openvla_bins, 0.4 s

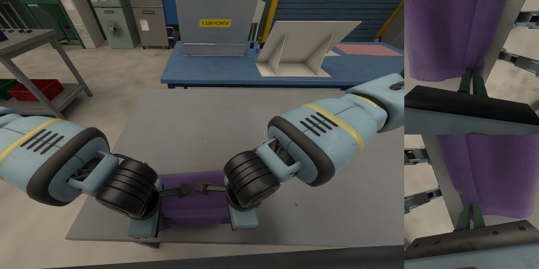R 84 214 402, 1 67 74, -6 -74 67, 9. L -119 225 394, 0 67 75, 5 75 -66, 8. Base. Head -3 48. Camera 474, 0 -67 -74

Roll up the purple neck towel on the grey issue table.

129 129 124 128 128 128 115 128 129 124 128 128 128 117 128 128 128 128 128
